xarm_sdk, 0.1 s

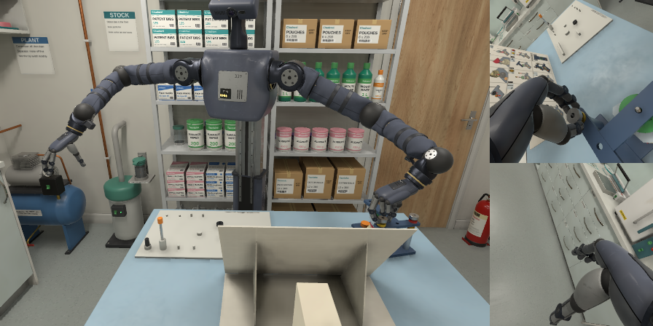R 475 -541 185, 0 0 -100, 91 -42 0, 96, tips 15 -12 123, 21 106 124, 4 106 125, -13 107 122, -28 104 102. L 362 583 142, 1 0 -100, -29 96 0, 19, tips 17 -29 124, 24 -63 126, 6 -62 125, -10 -42 56, -22 -42 51. Base. Camera 1217 436 615, -88 -30 -37, -33 94 1
right.set_servo_cartesian([474.9, -540.7, 185.4, 179.8, 0.1, 64.9])
right.set_gripper_position(850)
right.move_thumb(15.0, -12.0, 123.1)
right.move_index(21.1, 105.7, 124.2)
right.move_middle(4.0, 106.2, 125.3)
right.move_ring(-12.5, 106.7, 121.6)
right.move_little(-28.2, 104.4, 102.2)
left.set_servo_cartesian([362.5, 583.1, 142.1, -179.8, 0.4, -163.1])
left.set_gripper_position(164)
left.move_thumb(16.8, -28.9, 124.3)
left.move_index(24.0, -62.6, 125.6)
left.move_middle(5.7, -62.4, 125.1)
left.move_ring(-10.4, -42.0, 55.9)
left.move_little(-22.0, -41.5, 50.8)
base.move(0.0, 0.0, 0.0)

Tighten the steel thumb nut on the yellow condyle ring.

right.set_servo_cartesian([474.9, -540.8, 185.3, 179.9, 0.0, 64.9])
right.move_thumb(14.9, -11.9, 123.1)
left.set_servo_cartesian([363.5, 582.9, 143.9, -180.1, -0.1, -175.0])
left.set_gripper_position(32)
left.move_thumb(17.0, -48.2, 118.3)
left.move_index(22.3, -50.4, 122.0)
left.move_middle(5.9, -54.5, 122.1)
left.move_ring(-10.6, -42.2, 55.8)
left.move_little(-21.4, -41.1, 50.9)
base.move(0.0, 0.1, 0.0)
